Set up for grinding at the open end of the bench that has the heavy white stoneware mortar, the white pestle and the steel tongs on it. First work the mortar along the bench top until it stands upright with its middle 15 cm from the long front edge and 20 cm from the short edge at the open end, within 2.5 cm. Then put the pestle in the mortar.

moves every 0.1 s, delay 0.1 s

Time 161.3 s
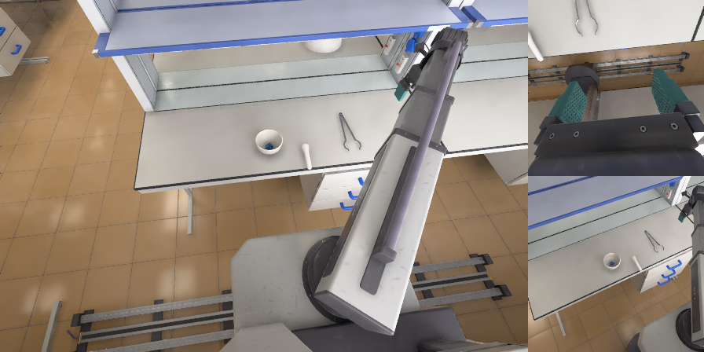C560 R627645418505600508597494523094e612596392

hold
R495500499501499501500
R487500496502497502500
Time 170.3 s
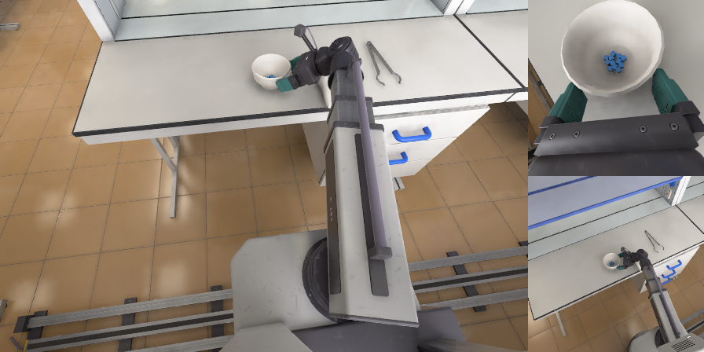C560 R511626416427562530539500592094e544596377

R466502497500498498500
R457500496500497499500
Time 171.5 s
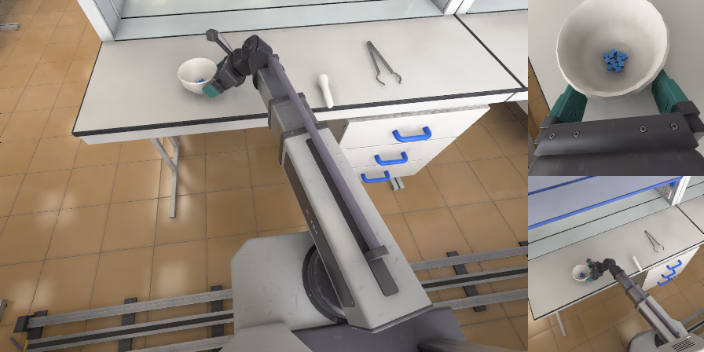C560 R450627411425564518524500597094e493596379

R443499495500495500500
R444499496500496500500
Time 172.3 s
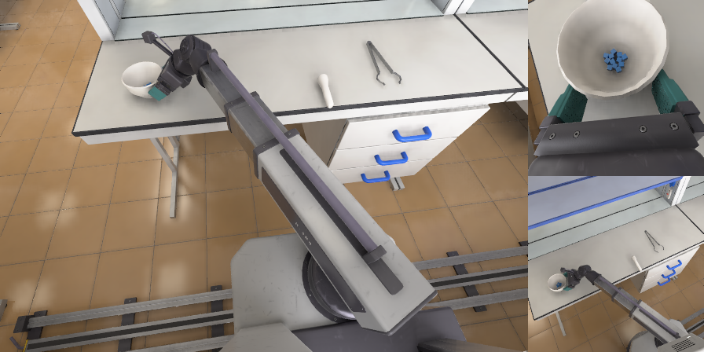C560 R412627408423563510513500599094e462596382

hold
R504498500500500501500
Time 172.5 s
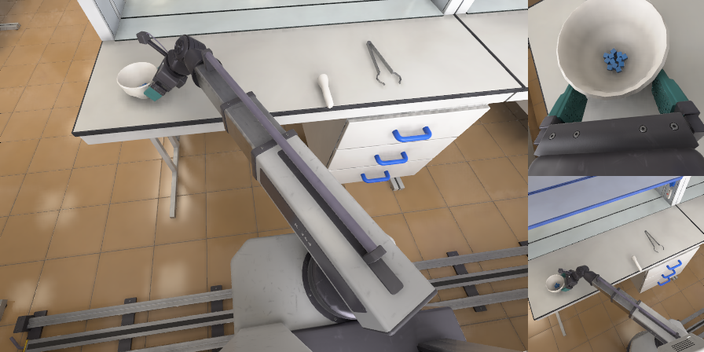C560 R410627408423563510513500599094e462596382

R509497499500500502500
R517495497501500504500
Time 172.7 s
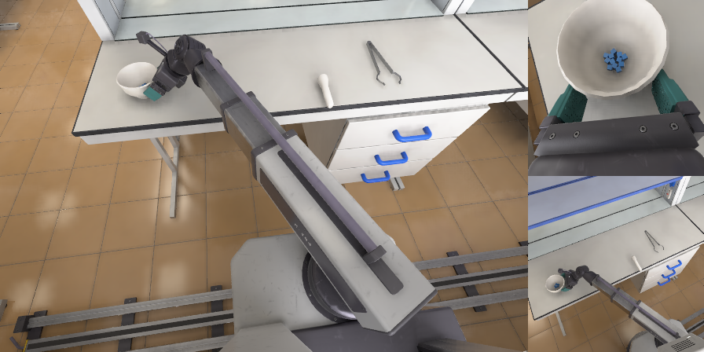C560 R412627408423563510513500599094e464596382

R522494497501500504500
R520494497500500504500
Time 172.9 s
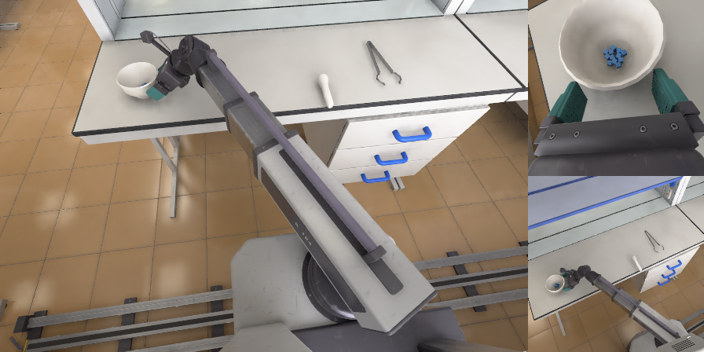C560 R415626407421561510513500599094e468596380

R513496499500500503500
R506498499
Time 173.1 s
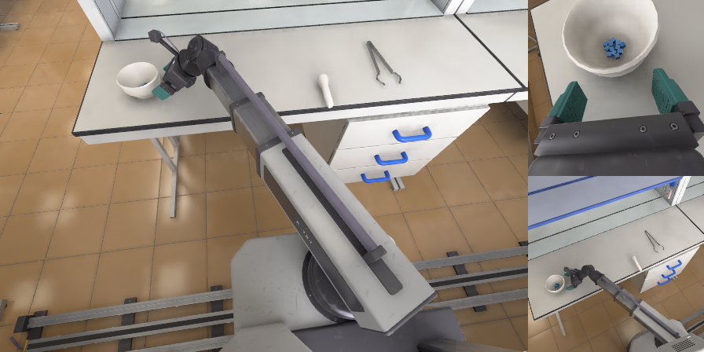C560 R419625406419558510513500599094e471596380

hold
hold
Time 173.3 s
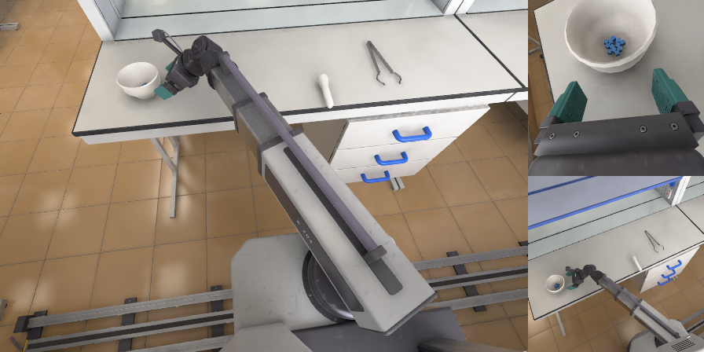C560 R420624406419558510513500599094e472596380

hold
R500498500
R500491500e500491500
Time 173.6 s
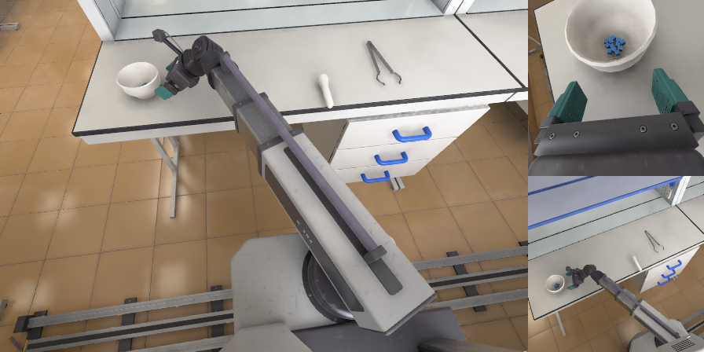C560 R420624406419558510513500599094e472596380

R500482500e500483500
R500475500e501477500
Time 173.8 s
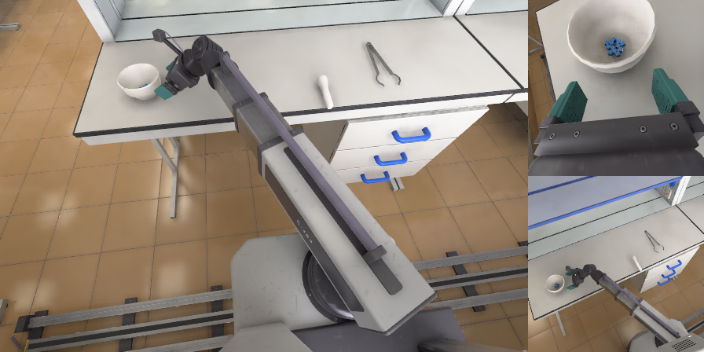C561 R420624406419558510513500599094e472596380

R500471500e502476499
R500471500e502476499
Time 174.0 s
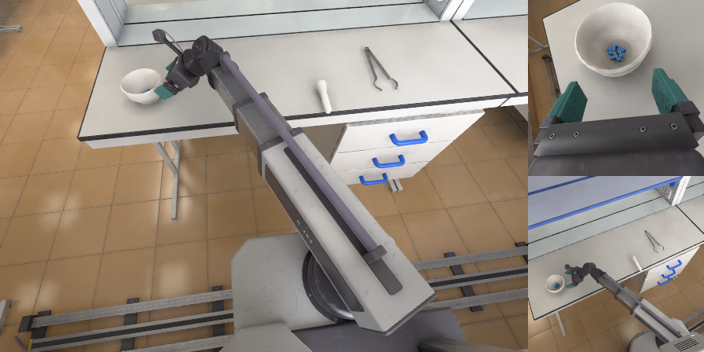C560 R420624406419557510513500599094e472596380

R500474500e501477500
R500481500e499479500
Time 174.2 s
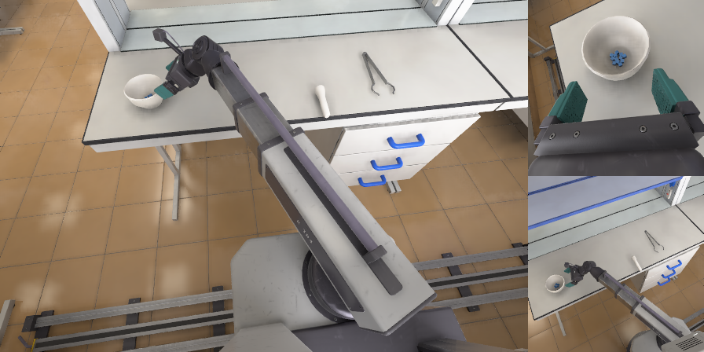C560 R420624406418557510513500599094e472596379

R500490500
hold
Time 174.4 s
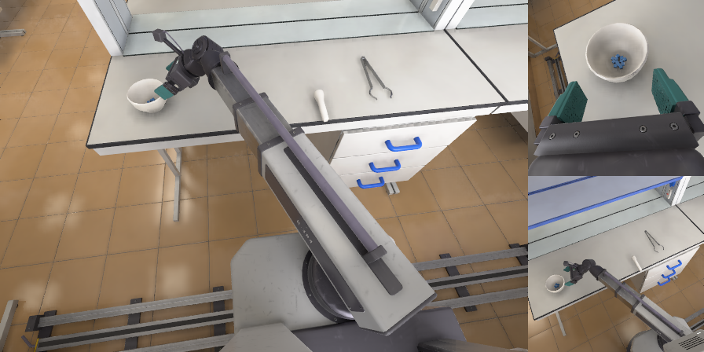C560 R420624406419558510513500599094e472596380

hold
hold
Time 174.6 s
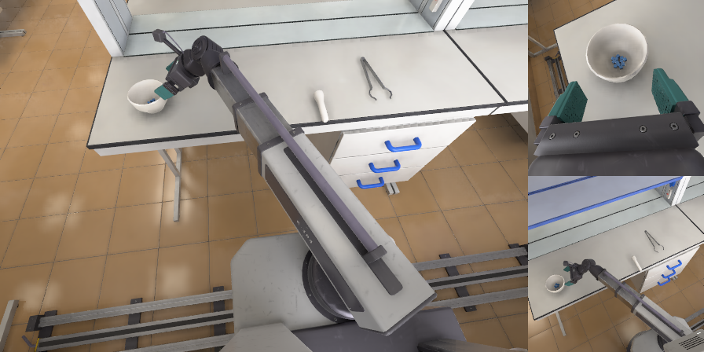C560 R420625406419558510513500599094e472596380

hold
R508500500500502500500
R519501500500505499500
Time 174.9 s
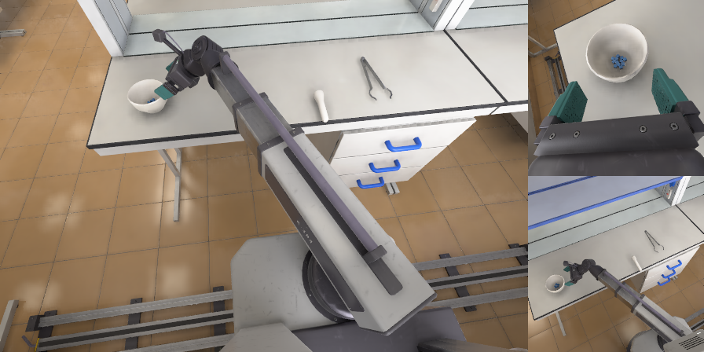C560 R420625406419558510513500599094e473596379

R536502499500509498500
R550504497500513497500
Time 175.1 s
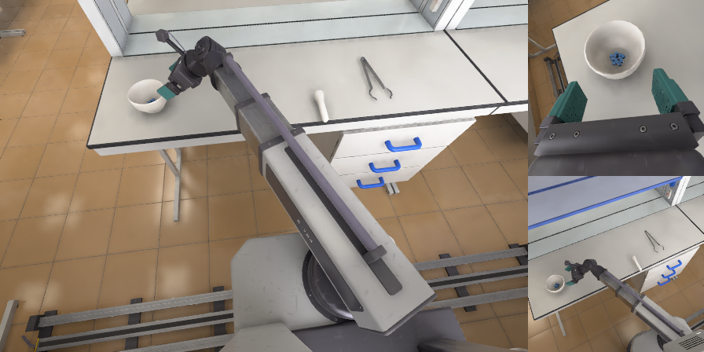C560 R425625406420558514517500599094e478596377

R561505496499515496500
R565505494499516496461
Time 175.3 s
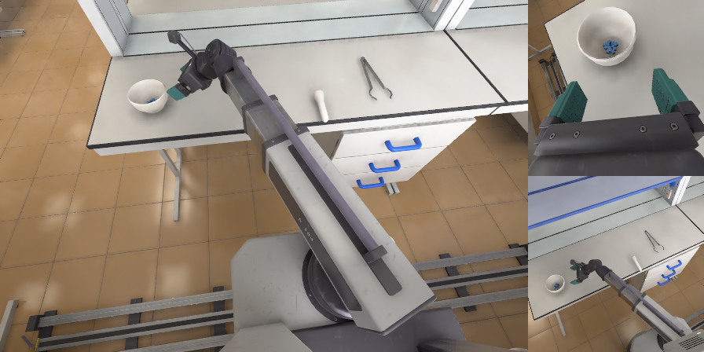C560 R436626406423560521527500596094e487596371

R566505494499518496500
R566504492499519497500
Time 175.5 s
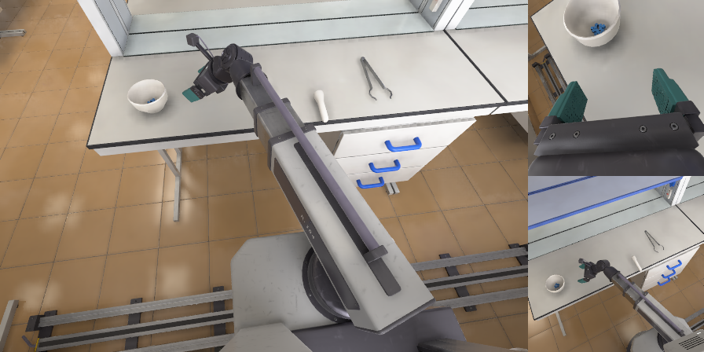C560 R450627405427562529537500593094e497596365

R566503493499520498500
R568502493499520499500
